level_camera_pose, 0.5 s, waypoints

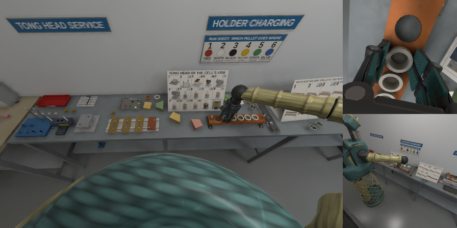R 378 721 494, 1 100 -2, -3 2 100, 45. Base. Camera 1636, 0 81 59, 100 0 0
R594680374501600498497502600045 B500500500

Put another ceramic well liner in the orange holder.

R594681374501600499497502600060 B500500499
